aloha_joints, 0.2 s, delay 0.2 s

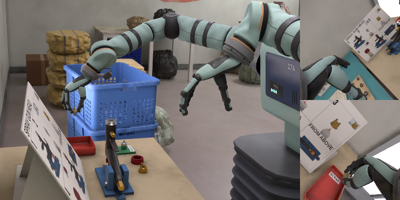R joints 91 73 -96 82 -111 46 -153, 631 -350 951, -1 0 -100, 100 1 -1, 11, tips 13 27 105, 21 50 106, 5 52 105. L joints 83 80 -44 135 114 -112 111, 419 200 1111, 0 0 -100, -100 0 0, 81, tips 13 10 103, 18 -89 104, 3 -90 105. Torso joints 239. Base. Camera 762 948 1350, -27 -92 -27, -96 27 4
[1.444, 1.388, -0.767, 2.361, 1.998, -1.963, 1.942, 1.00, 0.013, 0.010, 0.103, 0.018, -0.089, 0.104, 0.003, -0.090, 0.105, 1.596, 1.266, -1.672, 1.433, -1.940, 0.803, -2.679, 0.14, 0.013, 0.027, 0.105, 0.021, 0.050, 0.106, 0.005, 0.052, 0.105, 0.239, 0.000, 0.000, 0.000]

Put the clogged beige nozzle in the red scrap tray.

[1.444, 1.389, -0.767, 2.363, 1.999, -1.963, 1.943, 1.00, 0.013, 0.010, 0.103, 0.018, -0.089, 0.104, 0.003, -0.090, 0.105, 1.460, 1.163, -1.702, 1.331, -2.091, 0.679, -2.428, 0.00, 0.015, 0.042, 0.100, 0.019, 0.042, 0.103, 0.005, 0.046, 0.103, 0.239, 0.000, 0.000, 0.000]
